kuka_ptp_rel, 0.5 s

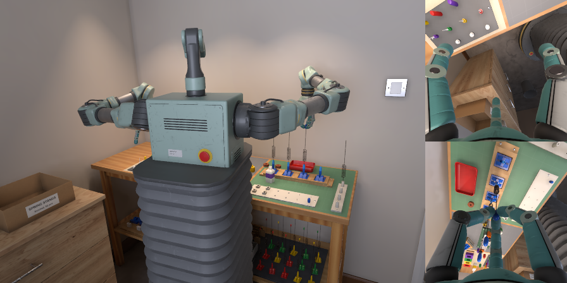R joints 94 39 -80 69 -137 128 5, 598 -307 1084, 1 0 -100, -94 34 -1, 5, tips 0 -10 145, 9 5 145, -10 5 145. L joints 65 79 -52 116 -136 130 -102, 373 440 1038, 0 0 -100, 0 -100 0, 142, tips 0 82 147, 71 -41 147, -71 -41 147. Torso joints 410. Base. Camera -825 -401 1446, 88 37 -30, 37 -93 -5

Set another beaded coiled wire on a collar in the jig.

R: PTP_REL {A1 -0.36, A2 -0.20, A3 -0.05, A4 -0.69, A5 0.13, A6 -0.57, A7 -0.17}
R: GRIP(8.8)
R: SET_thumb({thumb_x 0.0, thumb_y 1.0, thumb_z -0.5})
R: SET_index({index_x -2.3, index_y -0.6, index_z -1.5})
R: SET_middle({middle_x 2.8, middle_y 0.4, middle_z -1.3})
L: PTP_REL {A1 0.22, A2 -0.32, A3 -0.17, A4 -0.21, A5 -0.30, A6 0.32, A7 -0.13}
